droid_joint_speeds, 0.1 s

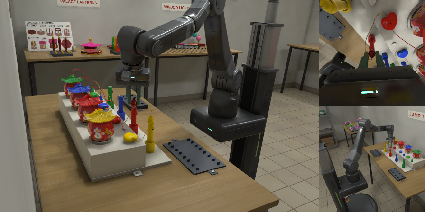R joints -24 44 60 -8 88 -34, 608 136 145, -14 -22 -97, 85 -52 0, 21. Torso joints 365. Base. Camera 977 973 460, -46 -82 -34, -88 48 5

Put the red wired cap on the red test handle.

[-0.02, 0.02, 0.02, -0.04, -0.03, 0.04, 1.00, -0.001, 0.000, 0.000, 0.00]
